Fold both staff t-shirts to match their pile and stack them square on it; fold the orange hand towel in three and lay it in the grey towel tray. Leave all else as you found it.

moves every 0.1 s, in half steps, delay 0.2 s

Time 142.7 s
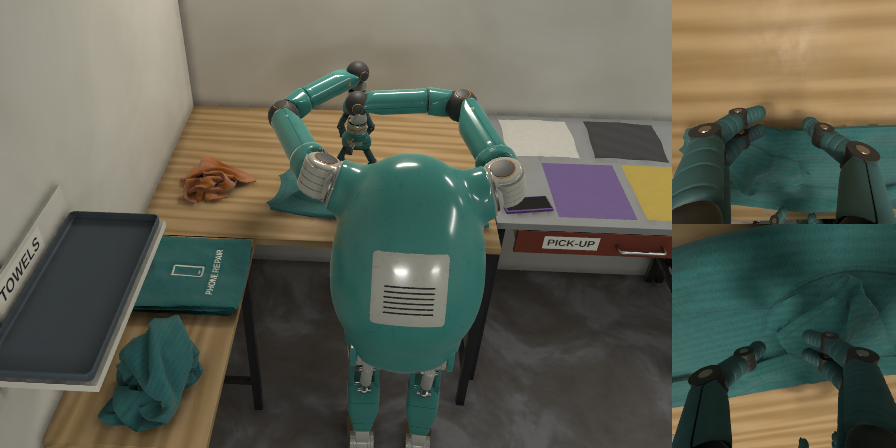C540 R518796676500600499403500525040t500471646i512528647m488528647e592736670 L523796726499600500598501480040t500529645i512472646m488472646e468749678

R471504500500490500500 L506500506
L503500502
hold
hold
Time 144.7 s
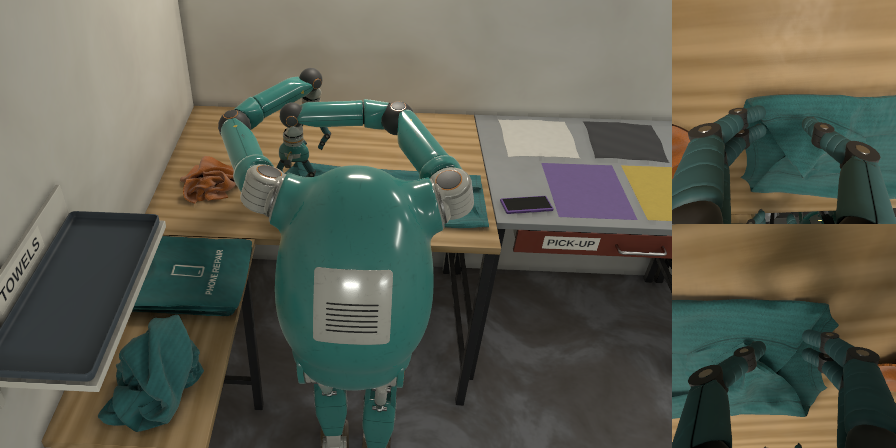C540 R470797660501600499401501515040t500471646i512528647m488528647e546737654 L483796712500600500598500481040t500529645i512472646m488472646e430749662

hold
hold
R502502501 L502502501 B500500500
R500512500 L501512498
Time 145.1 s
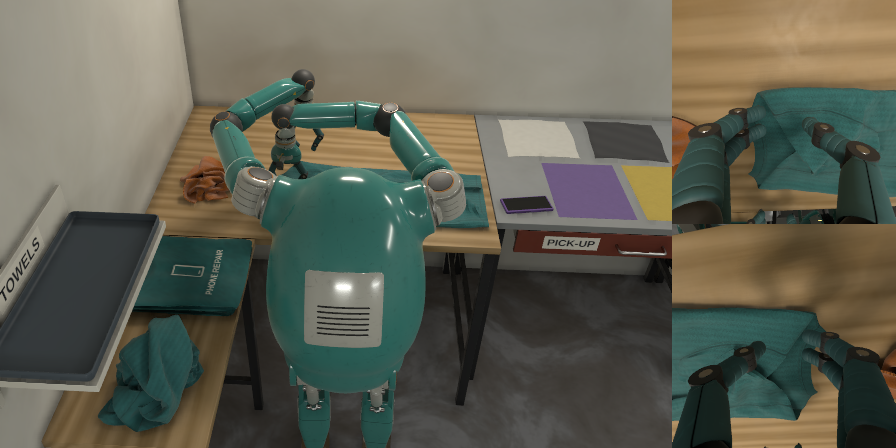C540 R469797660500600499401501515040t500471646i512528647m488528647e543737653 L481796712500600500598500481040t500529645i512472646m488472646e427749661

R497522498 L499526494
R498532499 L502538494
R500536500 L504540493
R500532500 L504538493
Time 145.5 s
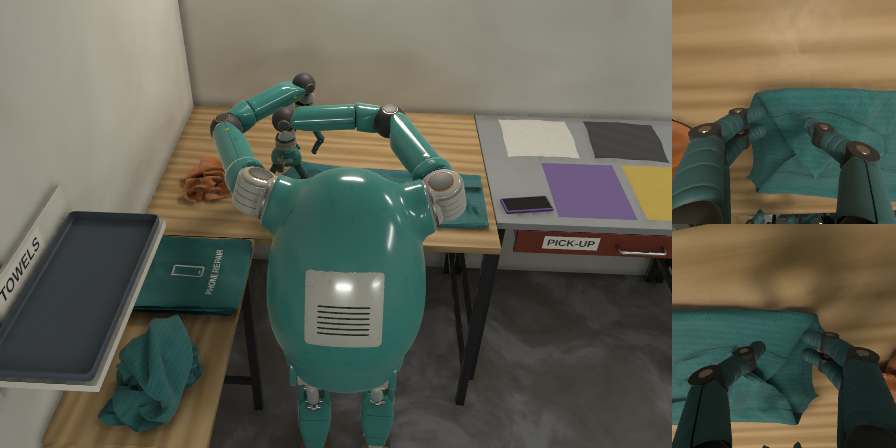C540 R469802660501600499401501515040t500471646i512528647m488528647e543740654 L481802711500600500598500481040t500529645i512472646m488472646e426751660

R498526499 L502532494
R498516499 L501518498
hold
hold
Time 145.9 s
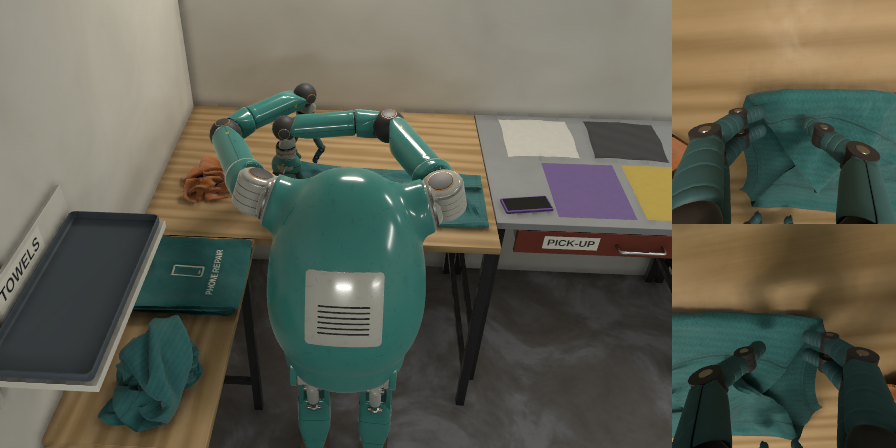C540 R468806659500600499401501515040t500471646i512528647m488528647e543743654 L482808710500600500598500481040t500529645i512472646m488472646e426755660

hold
R500512500 L500512500
R500524500 L499524497
R500532500 L499530497
R497528501 L498526499
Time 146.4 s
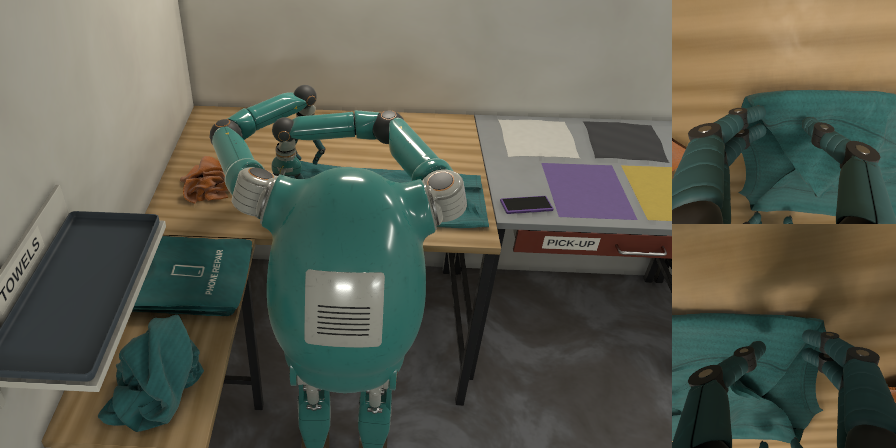C540 R468810659500600499401501515040t500471646i512528647m488528647e543745654 L482811709500600500598500481040t500529645i512472646m488472646e425756660

R498516499 L498518499
R500506500
hold
hold
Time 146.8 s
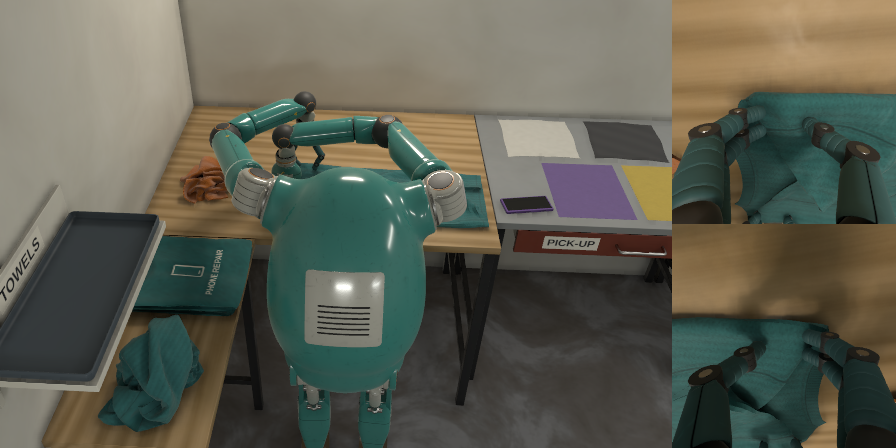C540 R468813659500600499401501515040t500471646i512528647m488528647e542747654 L481814709500600500598500481040t500529645i512472646m488472646e425758660

hold
R500502500 L500504500
R500504500 L500506500
R500506500 L500508500
R500506500 L502506501
R500506500 L500506500
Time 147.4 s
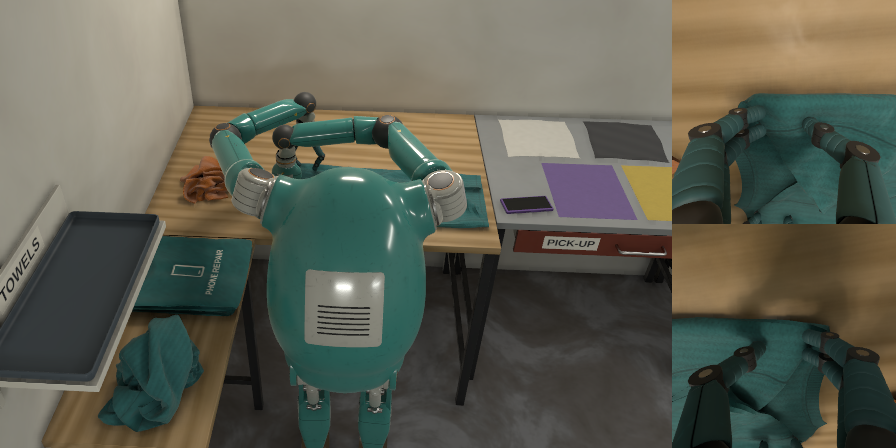C540 R468813659500600499401500515040t500471646i512528647m488528647e542748654 L481815709500600500598500481040t500529645i512472646m488472646e425758659

R500504500 L500506500
L500508500
R500504500 L500508500
hold
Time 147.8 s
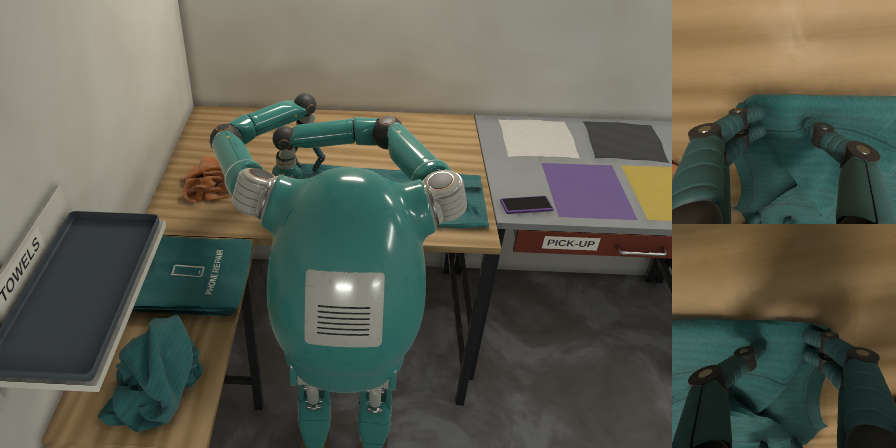C540 R468814659500600499401500515040t500471646i512528646m488528646e542748654 L481816709500600500598500481039t500529645i512472646m488472646e425759660

R500504500 Li500500501
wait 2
Rt500505500i500496500m500495500 Lt500496500i500504500m500505500
R500504500
R500506500t500505500i500496500 Lt500496500i500505500
Rt500505500i500496500m500495500 L500508500t500495500m500505500
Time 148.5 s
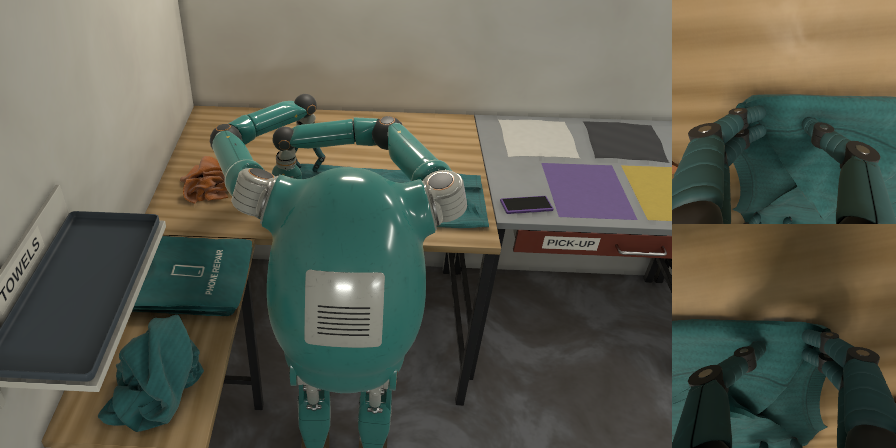C540 R468814659500600499401500515037t500472646i512527646m488526646e542748654 L481816709500600501598500481037t500527645i512473646m488474646e425759660

Rt500505500i500496500 Li500504500
Rt500505500i500496500m500496500 Lt500495500i500504500m500504500
Rt500506499i500496500m500495500 Lt500495500m500505500
Ri500496500 Lt500495500i500504500
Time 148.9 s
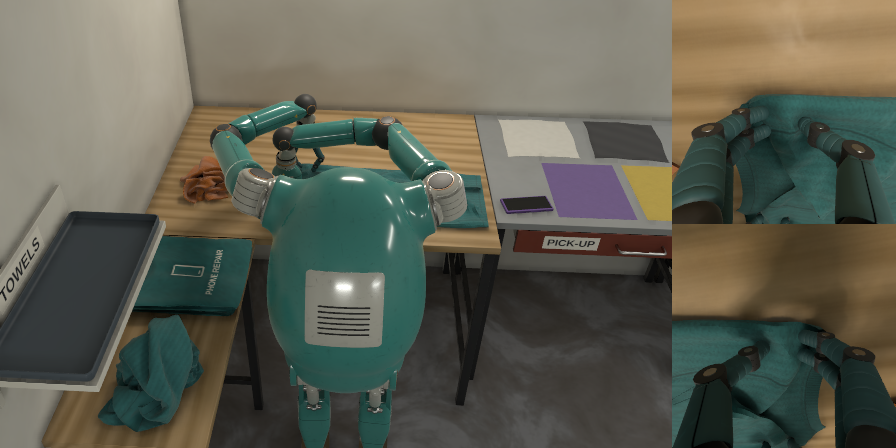C540 R468815659500600500401500515029t500476646i512523646m488522646e542748654 L481816709500600501598500481028t500523645i512476646m488479646e425759660

Rt500506499i500496500m500495500 Lt500495500i500504501m500505500
Rt500505500i500496501m500495500 Lt500495500m500505500
Rt500505500m500495500 Lt500495500i500504501m500505500
Rt500505500i500496500m500495500 Lt500494500i500505500m500505500
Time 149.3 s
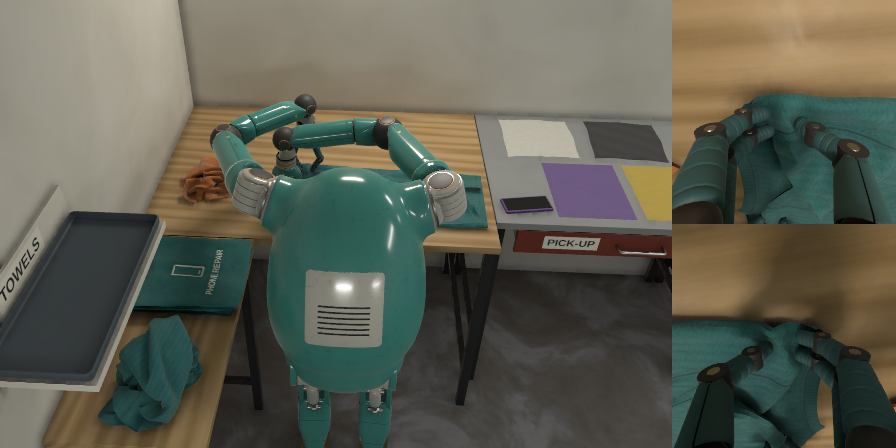C540 R468815659500600500401500515020t500481645i512519646m488518647e542748654 L481816709500600501598500481020t500519646i512478647m488483647e425759660

Rt500506500i500495500m500495500 L500506500t500494500i500506500m500506500
Rt500501500i500494500m500494500 Lt500494500m500506500
R501504503m500494500 L500508500t500494500i500506500m500506500
Rt500500499i500494500m500494500 Lt500493499i500506499m500507499
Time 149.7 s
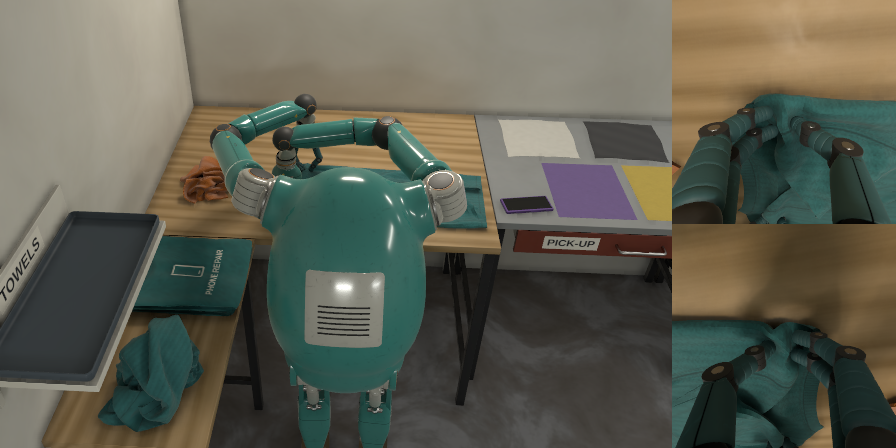C540 R468814659500600499401500515014t500483646i512515647m488513647e542748654 L481816709500600501598500481012t500514646i512481647m488488647e425758660

Ri500494499m500493499 Lt500492499i500501499m500507499
R502506501i500494499m500493499 Lt500498499m500508499
Ri500494499m500493499 L500506500t500496498i500502499m500504498
Ri500494500m500494500 Lt500487494i500510497m500511495
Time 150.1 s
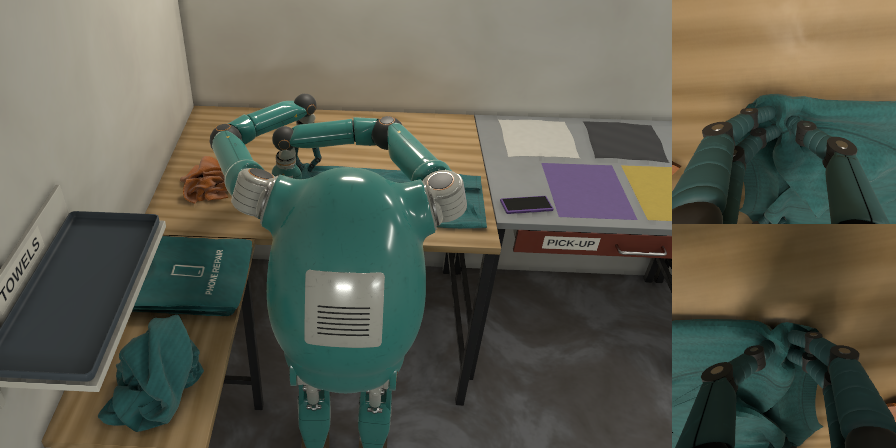C540 R468814659500600499401500515012t500481646i512511647m488509647e542748654 L481816709500600501598500481007t500510647i512482647m488490648e425758660

Rm500493500 L500508500t500478488i500517494m500517491
R502506501i500494500m500494499 Lt500473485i500521492m500521489
Ri500493499m500497498 Lt500476486
Rt500502499i500495499m500496498 Lt500477486
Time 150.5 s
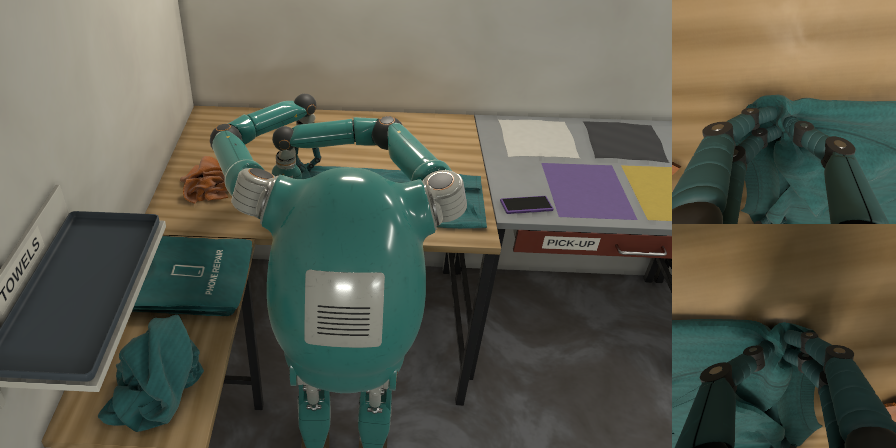C540 R468814659500600500401500515009t500480646i512507648m488504648e542748654 L481816709500600501598500481000t500507645i512486645m488492647e425759660

Rt500512496i500491496m500490496 L501508498i500517493
Rt500521491i500485492m500483492
Rt500528487i500480489m500479489
R500504500m500481489
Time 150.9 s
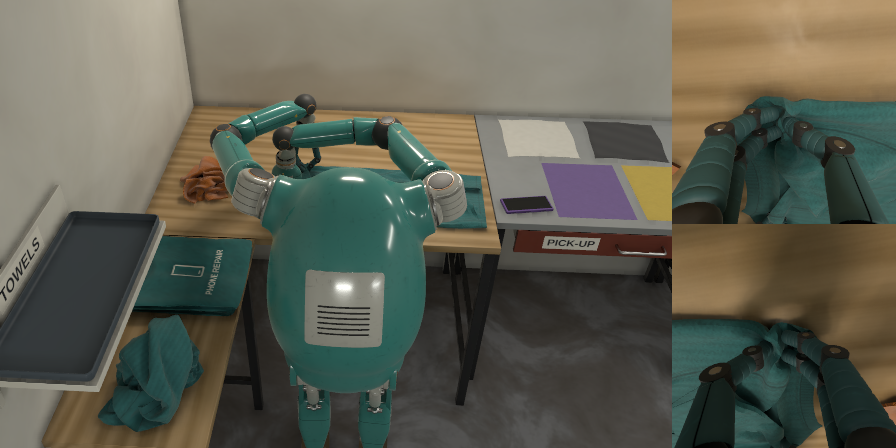C540 R468814659500600499401500515003t500482645i512503646m488500646e542748654 L481816709500600501598500481000t500507645i512487645m488492647e425759660

R500504500
hold
R500506500
hold
hold
hold
hold
hold
hold
L500508500
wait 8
R500496500 L501498498
R501486498 L501486498
R503476499 L501476498
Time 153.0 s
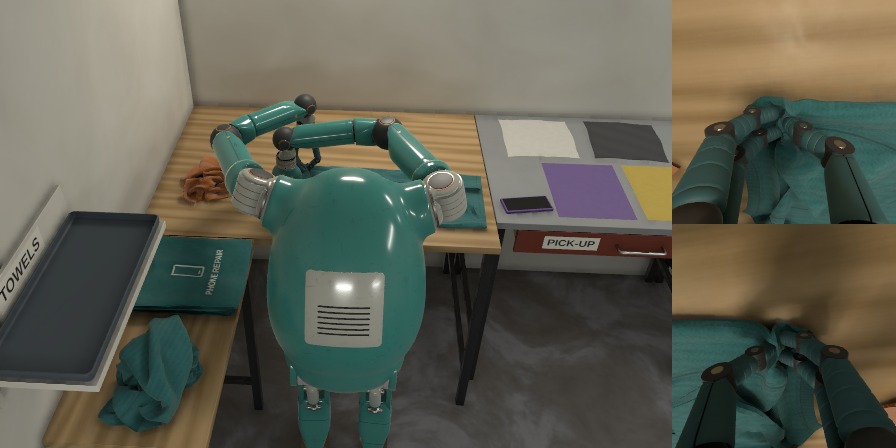C540 R468814659501600499401501515001t500483645i512502646m488500646e542748654 L482815709500600500598500481000t500507645i512487645m488492647e425758660

R504470501 L503470499
R507466497501498503500 L506468499501498503500
R508466496500496507500 L506466499500496507500
R511466498500496507500 L508466498500496507500
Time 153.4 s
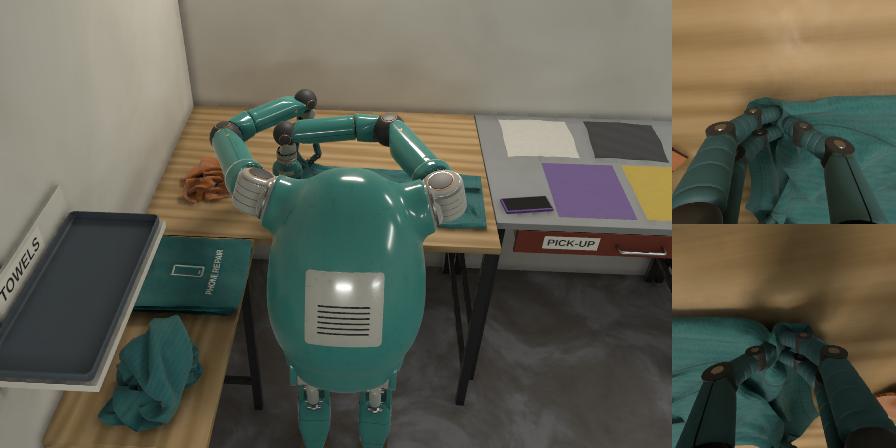C540 R469807659499600500401499514001t500483645i512502646m488500646e544745654 L482809709499600501598501482000t500506645i512488645m488492647e426756660

R511466498500498507500 L511466498500496507500
R511468498500498507500 L511468498500496507500
R514470497500496507500 L511472498500496507500
R514474497500496507500 L512474500500498507500
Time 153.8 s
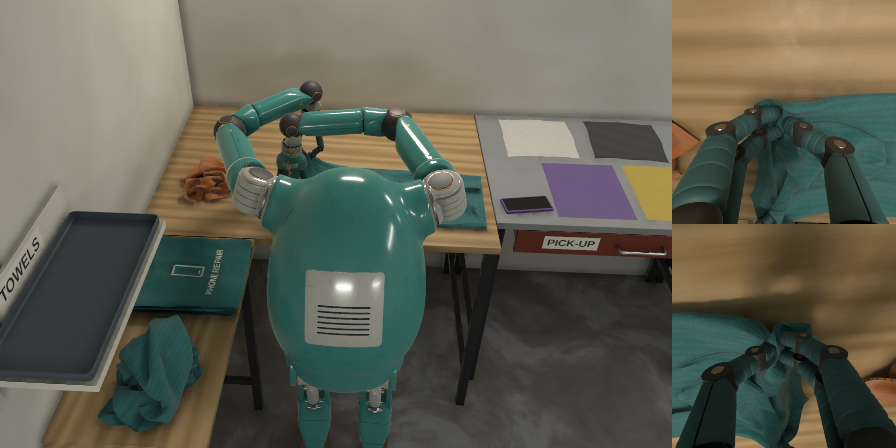C540 R471801658494600500401494512001t500483645i512502646m488500646e550742656 L484802709494600500599506484000t500506645i512488645m488492647e430751662

R511480498501498506500 L510480499498498506500
R506490499 L506488499
hold
R500500500 L500500500
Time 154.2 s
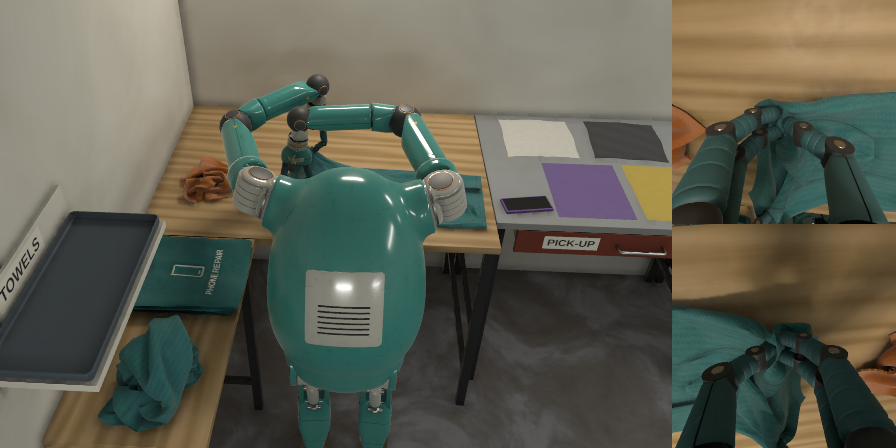C540 R474796658490599501401490510001t500483645i512502646m488500646e554740657 L486798708490599500598510486000t500506645i512488645m488492647e433749663

hold
hold
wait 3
R507490497501498503500e513490502 L506490499502498501500
R512478493501498506500e524484504 L511478495502498504500e509478501
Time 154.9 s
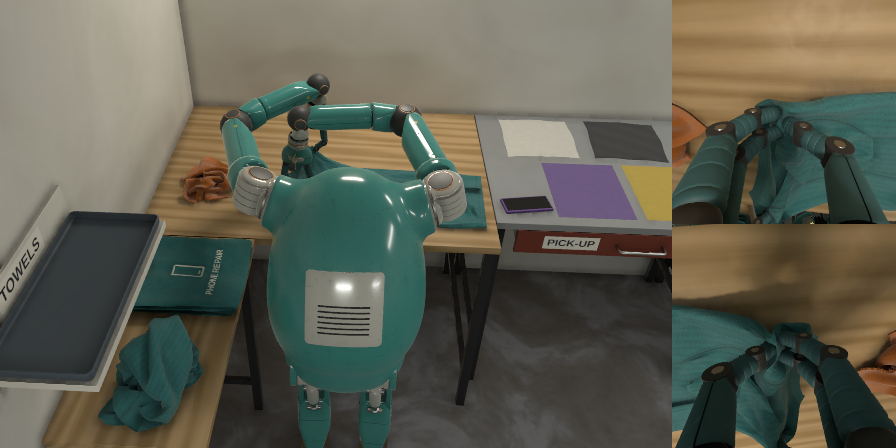C540 R474796658490600501401490510001t500483645i512502646m488500646e554740657 L486798708490599500598510486000t500506645i512488645m488492647e433749663

R517470492500498507500e529484503 L514468493502498504500e512462503
R521470490500496507500 L516466494501496503500e516454501
R523468491500496507500 L517466492499496504500e519458500
R525466490500496507500 L520466492501496506500e523462501
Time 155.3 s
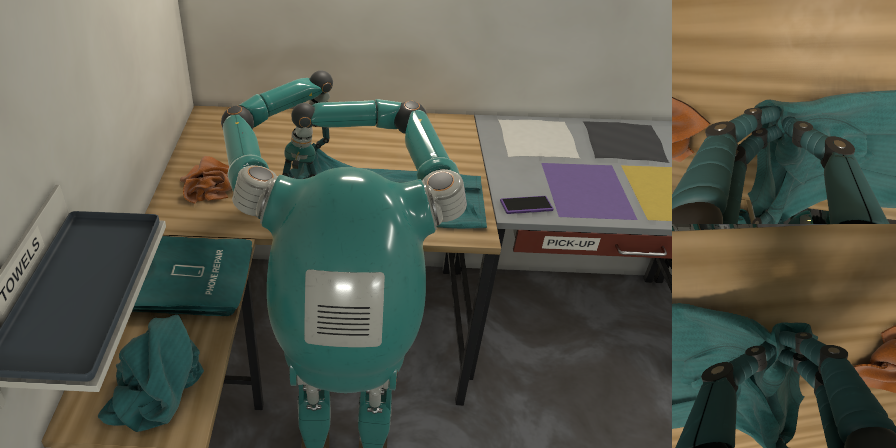C540 R476792657486599501401486509001t500483645i512502646m488500646e560737658 L488793707488599501598512487000t500506644i512488645m488492647e436742663

R529466488500496507500 L523468491501496506500e525470502
R529464488502496508500 L524462492501496506500e527460499
R532470488500498507500 L523468491501496506500e530456498
R534466489499500509500 L526466493503496507500e530454494
